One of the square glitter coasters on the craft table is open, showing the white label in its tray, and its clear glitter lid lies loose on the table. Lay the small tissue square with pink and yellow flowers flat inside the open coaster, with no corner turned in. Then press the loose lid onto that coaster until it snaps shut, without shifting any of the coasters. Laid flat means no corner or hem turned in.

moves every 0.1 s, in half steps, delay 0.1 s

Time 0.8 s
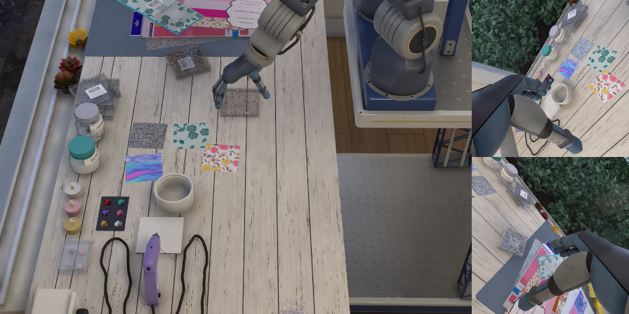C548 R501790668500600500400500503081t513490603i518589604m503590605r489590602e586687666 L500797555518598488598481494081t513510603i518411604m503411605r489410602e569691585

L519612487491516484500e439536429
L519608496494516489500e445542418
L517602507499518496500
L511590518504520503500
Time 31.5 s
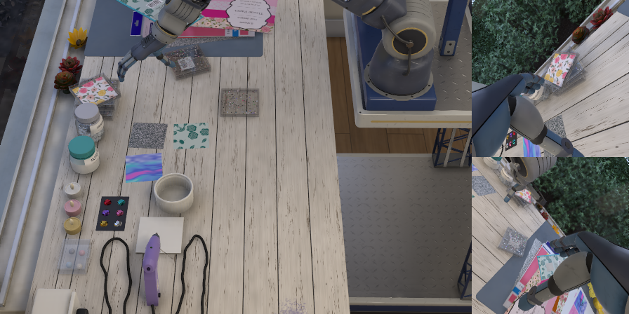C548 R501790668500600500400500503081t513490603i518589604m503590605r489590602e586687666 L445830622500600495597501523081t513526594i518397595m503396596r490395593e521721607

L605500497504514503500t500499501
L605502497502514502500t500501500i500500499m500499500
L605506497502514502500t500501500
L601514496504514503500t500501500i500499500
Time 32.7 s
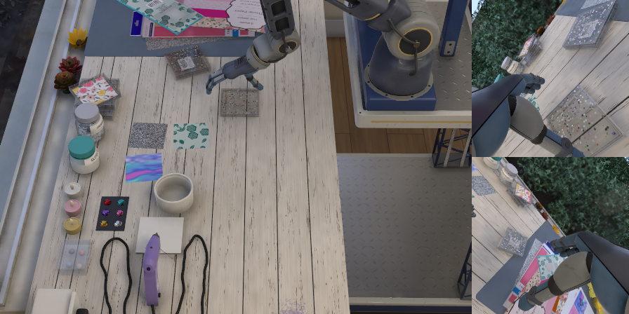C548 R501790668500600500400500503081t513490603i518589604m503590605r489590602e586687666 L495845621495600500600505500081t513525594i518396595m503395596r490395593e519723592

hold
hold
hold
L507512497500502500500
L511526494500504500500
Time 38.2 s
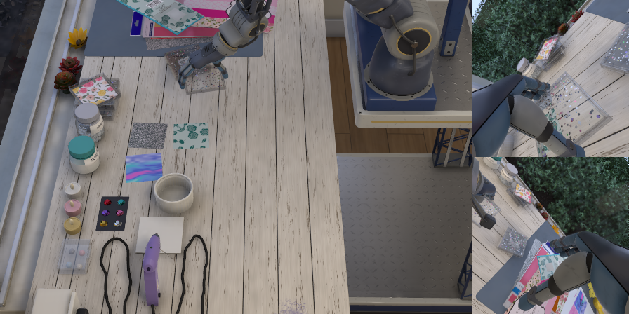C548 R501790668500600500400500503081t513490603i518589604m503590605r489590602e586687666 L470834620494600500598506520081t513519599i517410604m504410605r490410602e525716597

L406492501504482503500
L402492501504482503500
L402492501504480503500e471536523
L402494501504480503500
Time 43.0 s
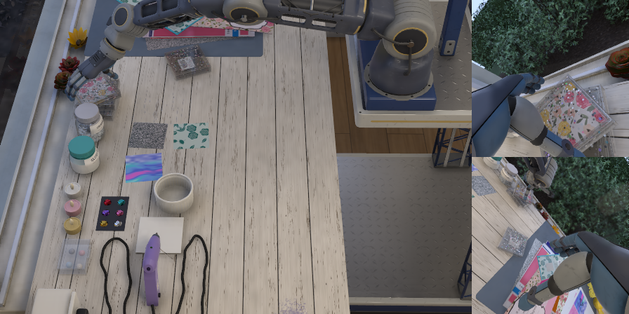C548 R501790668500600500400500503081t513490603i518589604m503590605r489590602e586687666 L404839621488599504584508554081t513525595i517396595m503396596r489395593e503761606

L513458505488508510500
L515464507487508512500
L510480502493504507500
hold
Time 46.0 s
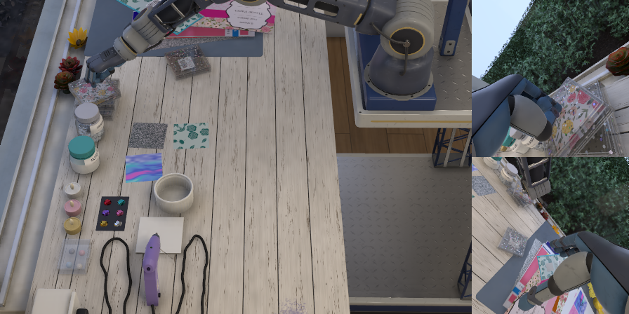C548 R501790668500600500400500503081t513490603i518589604m503590605r489590602e586687666 L405839622470594487586533539000t518463568i515460604m505463563r492466555e505755615

L506522499
L509532498i500498501
L509540498
L509544498
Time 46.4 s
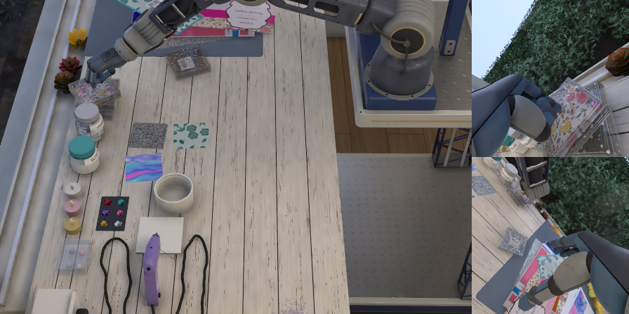C548 R502790668500600500400500503081t513490603i518589604m503590605r489590602e586687666 L405840622468594487585534539000t517463567i515460604m505463563r492466555e505756616

L511550498i500499500
L511554496
L511556496
L511558496500502492500i500499500
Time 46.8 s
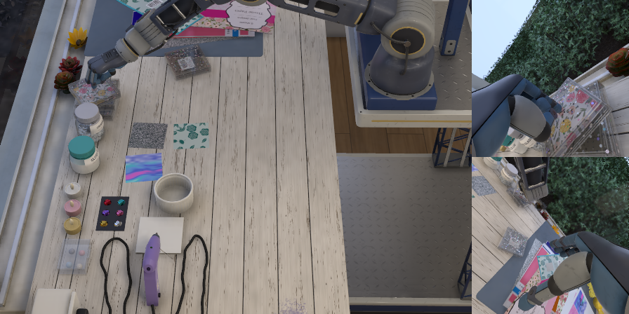C548 R502790668500600500400500503081t513490603i518589604m503590605r489590602e586687666 L405840622467593487585536539000t517463567i515460604m505463563r492466555e505756616

Li499497501
Li499496501
Li499500500
L511550496i499497501
L509538496i499496501
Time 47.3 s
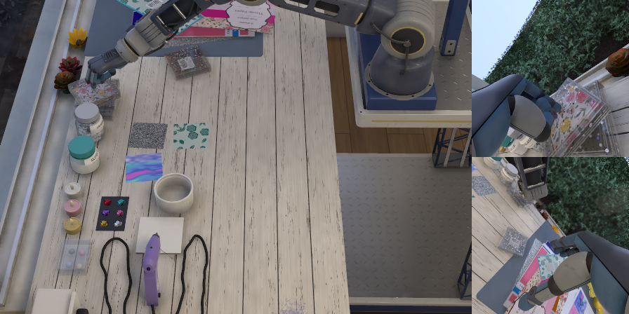C548 R502790668500600500400500503081t513490603i518589604m503590605r489590602e586687666 L405840622466593487585536538000t517463567i514459605m505463563r492466555e505756616

L507528497i500502499
L503516496
L503508496
L503502496i501504499
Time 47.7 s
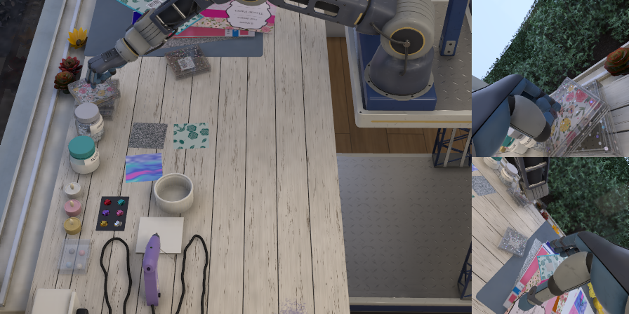C548 R501790668500600500400500503081t513490603i518589604m503590605r489590602e586687666 L405840622469594487586534538000t517463567i514458605m505463563r492466555e505756616

L502494498i501504498
L502488498i501505498
L504480499
L506474499i499499501
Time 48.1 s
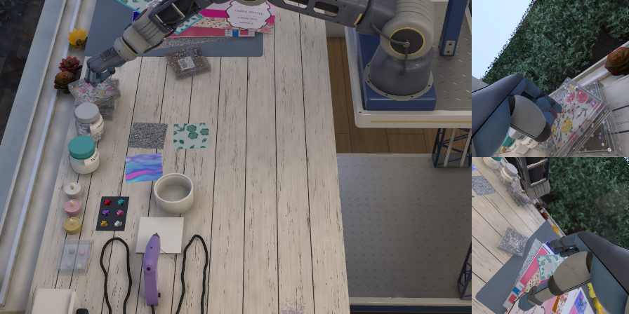C548 R501790668500600500400500503081t513490603i518589604m503590605r489590602e586687667 L405838622470594487586533538000t517463567i515462603m505463563r492466555e506754615

L509468498504498493500i499497502
L513460495508498479500
L513464496511500476500
hold
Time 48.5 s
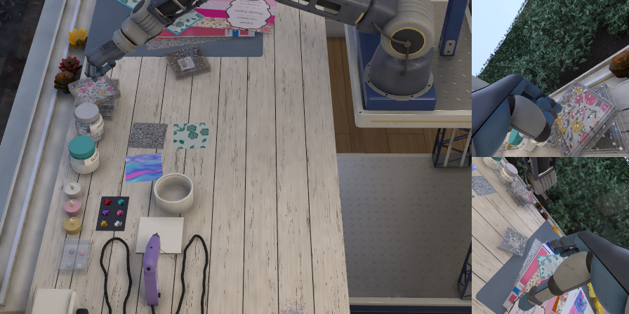C548 R501790668500600500400500503081t513490603i518589604m503590605r489590602e586687667 L408831621479597490589523540000t517463567i514460605m505463563r492466555e507748610

hold
L502498498
L502498498500500500500
hold
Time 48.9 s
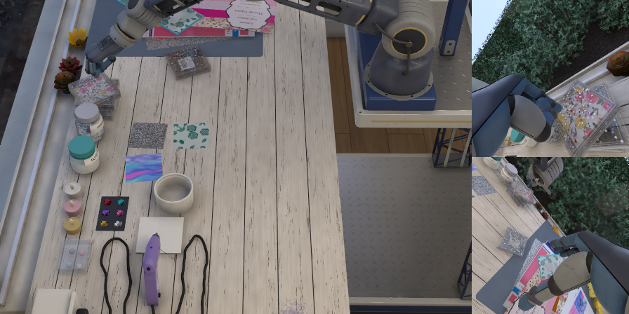C548 R501790668500600500400500503081t513490603i518589604m503590605r489590602e586687667 L408830621483598492590519540000t517463567i514460605m505463563r492466555e507747609

hold
hold
L509480498
L519462496
L536448491
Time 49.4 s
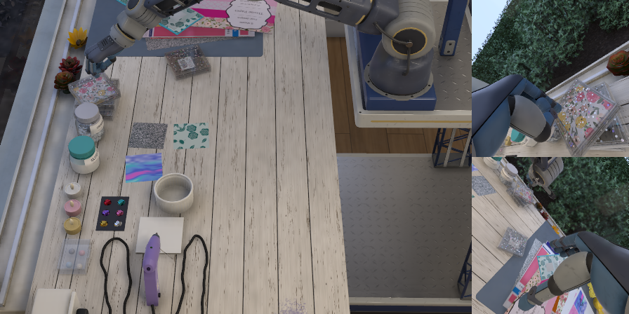C548 R501790668500600500400500503081t513490603i518589604m503590605r489590602e586687666 L409828621482598492590519540000t517463567i514460605m505463563r492466555e508743608

L554448484e537422497
L574450476
L587456473
L588462469
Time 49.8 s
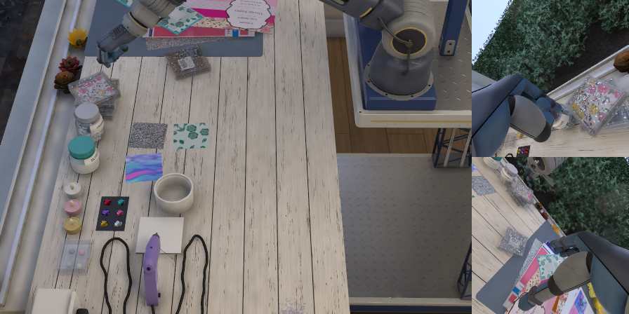C548 R501790668500600500400500503081t513490603i518589604m503590605r489590602e586687666 L422817617482598492590519540000t517463567i514460605m505463563r492466555e518725607

L584468470
L570474475
L553480480
L531490488
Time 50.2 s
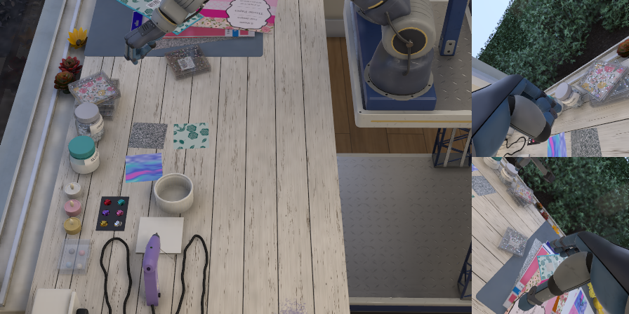C548 R501790668500600500400500503081t513490603i518589604m503590605r489590602e586687666 L438811611482598492590519540000t517463567i514460605m505463563r492466555e528713605

L511496496
hold
hold
hold
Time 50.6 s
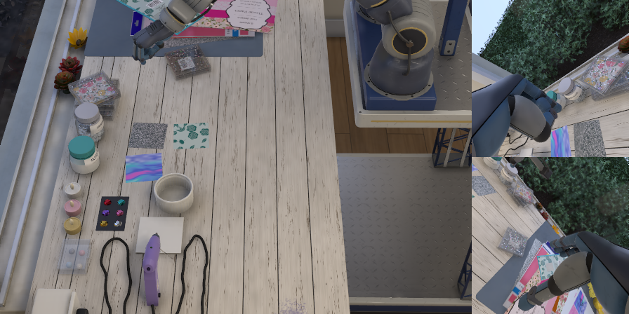C548 R501790668500600500400500503081t513490603i518589604m503590605r489590602e586687666 L440810610483598492590519540000t517463567i514460605m505463563r492466555e529712605

Lt500500507i499493502m500500503r500500501
Lt499507525i499478504m499499517r500502511
Lt497528536i501462502m498482535r498491533
Lt496543529i503463499m498454538r497461545
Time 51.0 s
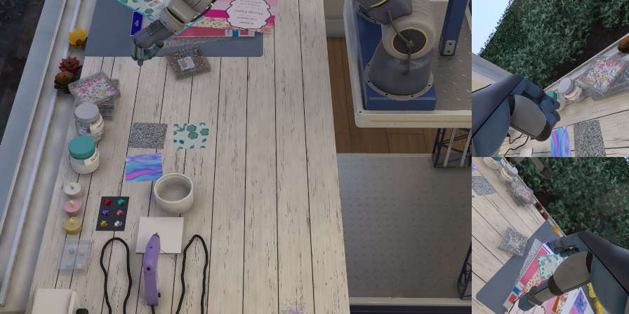C548 R501790668500600500400500503081t513490603i518589604m503590605r489590602e586687666 L440811610483598492590519540005t516468590i513440608m504462580r492468568e529712605

Lt497540514i504475497m499454525r496446535
Lt498526501i503484496m500467508r499452515
Lt499512498m500483500r501477501
Li501493498r501490498
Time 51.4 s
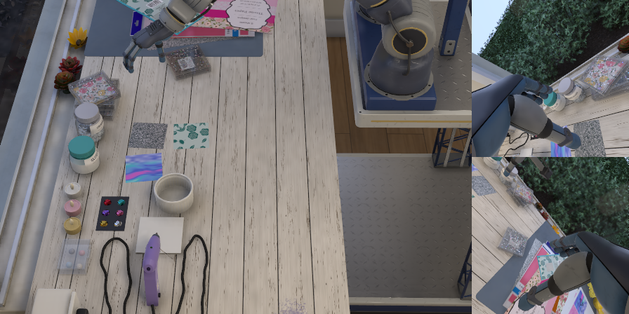C548 R501790668500600500400500503081t513490603i518589604m503590605r489590602e586687666 L440811610483598492590519540081t513509604i517415605m503415605r489414603e529712605

Lm500495500
hold
hold
hold
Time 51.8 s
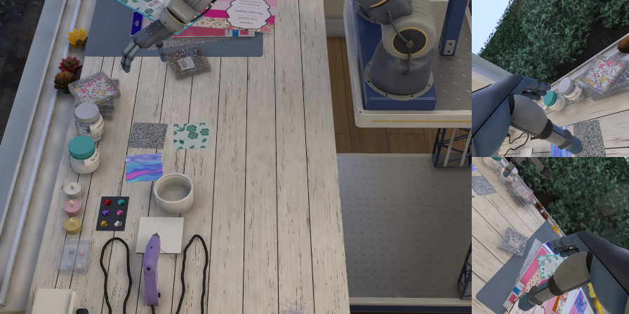C548 R501790668500600500400500503081t513490603i518589604m503590605r489590602e586687666 L440811610483598492590519540081t512511603i518411604m503411605r489410602e529712605

hold
hold
hold
hold
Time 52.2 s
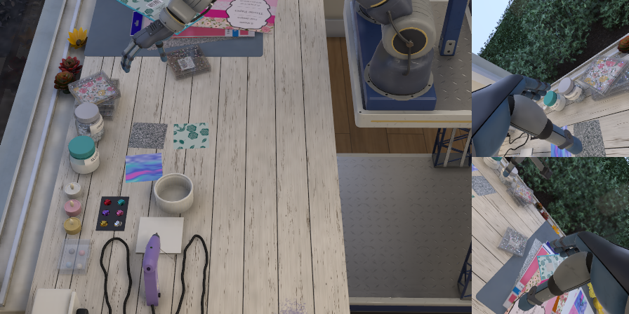C548 R501790668500600500400500503081t513490603i518589604m503590605r489590602e586687666 L440811610483598492590519540081t512511603i518411604m503411605r489410602e529712605

hold
hold
hold
hold
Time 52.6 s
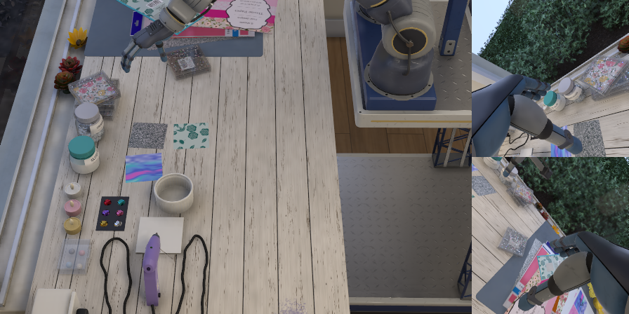C548 R501790668500600500400500503081t513490603i518589604m503590605r489590602e586687666 L440811610483598492590519540081t512511603i518411604m503411605r489410602e529712605

done
